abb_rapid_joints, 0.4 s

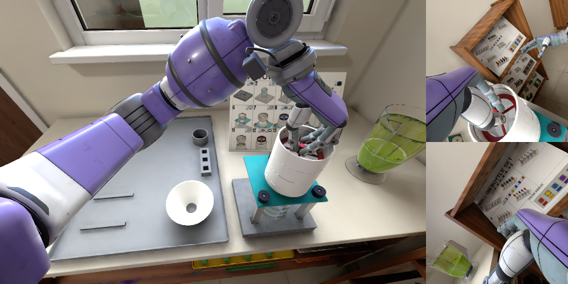R joints -38 16 4 130 67 41 43, 264 -315 94, 98 21 0, 21 -98 0, 96, tips 15 -12 123, 21 106 124, 4 106 125, -13 107 122. L joints 99 21 -47 104 88 -92 -16, 450 -30 271, 1 0 -100, 0 100 0, 5, tips 15 -36 125, 21 -52 125, 4 -60 125, -13 -51 122. Torso joints 397. Base. Head 24 43. Camera 173 34 501, 66 30 -69, 41 -91 0
T_ROB_R: MoveAbsJ [-37.9,15.9,4.5,130.3,66.7,41.1,42.7], vmax, fine, tool0;
T_ROB_R: g_MoveTo 96.0;
T_ROB_R: Set_thumb [14.9,-12.1,123.1];
T_ROB_R: Set_index [21.1,105.7,124.2];
T_ROB_R: Set_middle [4.0,106.4,125.3];
T_ROB_R: Set_ring [-12.5,106.7,121.6];
T_ROB_L: MoveAbsJ [98.7,21.1,-46.7,103.9,87.7,-92.0,-15.7], vmax, fine, tool0;
T_ROB_L: g_MoveTo 4.9;
T_ROB_L: Set_thumb [14.7,-35.7,124.5];
T_ROB_L: Set_index [20.5,-51.6,124.9];
T_ROB_L: Set_middle [4.1,-59.8,125.5];
T_ROB_L: Set_ring [-12.9,-50.5,121.9];
Set_torso [396.5];
Set_base [0.0,0.0,0.0];
Set_head [24.1,43.4];

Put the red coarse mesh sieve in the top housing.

T_ROB_R: Set_thumb [14.9,-12.0,123.1];
T_ROB_R: Set_index [21.1,105.6,124.2];
T_ROB_R: Set_middle [3.9,106.3,125.3];
T_ROB_R: Set_ring [-12.6,106.7,121.6];
T_ROB_L: g_MoveTo 32.5;
T_ROB_L: Set_thumb [14.7,-21.2,124.5];
T_ROB_L: Set_index [20.5,-67.9,124.9];
T_ROB_L: Set_middle [4.1,-70.6,125.5];
T_ROB_L: Set_ring [-12.9,-66.6,121.8];
